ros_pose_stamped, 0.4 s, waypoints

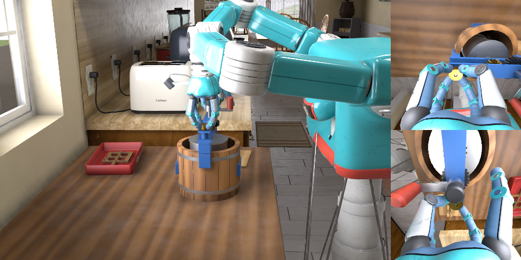R 417 -113 220, 0 0 -100, 60 -80 0, 21, tips 0 -16 123, 80 0 120, 0 18 123, -80 0 120. L 437 53 219, 0 0 -100, 65 -76 0, 19, tips 0 16 122, 16 0 122, 0 -16 122, -16 0 122. Base. Camera 428 1207 534, 3 -96 -28, -100 -2 -3
right_pose: {position: {x: 0.4174, y: -0.1130, z: 0.2204}, orientation: {x: 0.948, y: 0.318, z: -0.003, w: 0.001}}
right_gripper: {position: 0.0206}
right_thumb: {thumb_x: 0.0000, thumb_y: -0.0165, thumb_z: 0.1228}
right_index: {index_x: 0.0797, index_y: 0.0000, index_z: 0.1200}
right_middle: {middle_x: 0.0000, middle_y: 0.0176, middle_z: 0.1226}
right_ring: {ring_x: -0.0795, ring_y: 0.0000, ring_z: 0.1201}
left_pose: {position: {x: 0.4368, y: 0.0529, z: 0.2189}, orientation: {x: -0.939, y: -0.345, z: -0.002, w: 0.001}}
left_gripper: {position: 0.0188}
left_thumb: {thumb_x: 0.0000, thumb_y: 0.0157, thumb_z: 0.1218}
left_index: {index_x: 0.0162, index_y: 0.0000, index_z: 0.1218}
left_middle: {middle_x: 0.0000, middle_y: -0.0165, middle_z: 0.1222}
left_ring: {ring_x: -0.0160, ring_y: 0.0000, ring_z: 0.1217}
base: {forward: 0.0000, left: 0.0000, turn_left: 0.000}

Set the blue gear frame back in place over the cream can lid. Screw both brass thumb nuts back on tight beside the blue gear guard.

right_pose: {position: {x: 0.4167, y: -0.1130, z: 0.2198}, orientation: {x: 0.873, y: 0.488, z: -0.003, w: 0.001}}
right_gripper: {position: 0.0272}
right_thumb: {thumb_x: 0.0000, thumb_y: -0.0205, thumb_z: 0.1227}
right_index: {index_x: 0.0807, index_y: 0.0000, index_z: 0.1199}
right_middle: {middle_x: 0.0000, middle_y: 0.0217, middle_z: 0.1227}
right_ring: {ring_x: -0.0806, ring_y: 0.0000, ring_z: 0.1201}
left_pose: {position: {x: 0.4372, y: 0.0522, z: 0.2197}, orientation: {x: -0.859, y: -0.513, z: -0.002, w: -0.001}}
left_gripper: {position: 0.0250}
left_thumb: {thumb_x: 0.0000, thumb_y: 0.0194, thumb_z: 0.1222}
left_index: {index_x: 0.0198, index_y: 0.0000, index_z: 0.1218}
left_middle: {middle_x: 0.0000, middle_y: -0.0197, middle_z: 0.1223}
left_ring: {ring_x: -0.0196, ring_y: 0.0000, ring_z: 0.1217}
base: {forward: 0.0002, left: 0.0000, turn_left: -0.001}
